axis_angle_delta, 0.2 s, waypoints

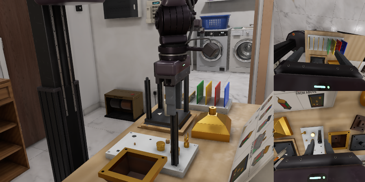R 562 -263 156, 0 0 -100, 0 -100 0, 34. L 432 278 227, 0 0 -100, 100 0 0, 110. Base. Camera 758 -798 376, -47 83 -29, 88 47 -6

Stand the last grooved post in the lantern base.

right position: 0.1 -0.1 -3.0; rotation: -0.40 -0.71 0.58 0.1
left position: 0.0 0.0 0.0
base: 0.0 0.0 0.0
